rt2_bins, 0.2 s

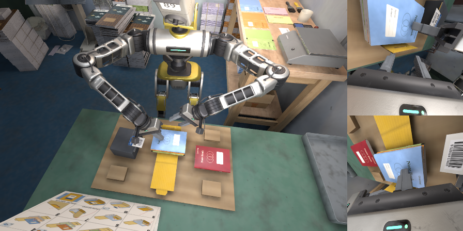R 477 -49 79, 3 50 -86, -4 -86 -50, 0. L 408 17 118, -4 -71 -71, -4 -71 71, 50. Base. Camera 847 43 790, -58 -5 -81, -9 100 0

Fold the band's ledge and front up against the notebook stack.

0 128 128 128 128 128 128 255 141 127 128 128 128 128 139 128 128 128
